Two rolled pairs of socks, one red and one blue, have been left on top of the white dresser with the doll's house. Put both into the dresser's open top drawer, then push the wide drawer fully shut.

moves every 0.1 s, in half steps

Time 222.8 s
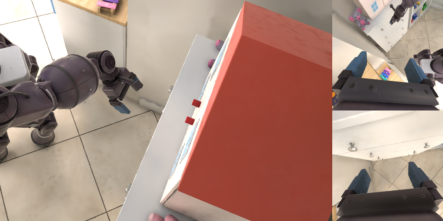C565 R500731360554582480466500406094e427654309 L433627475549563440413540471094e360645556

done
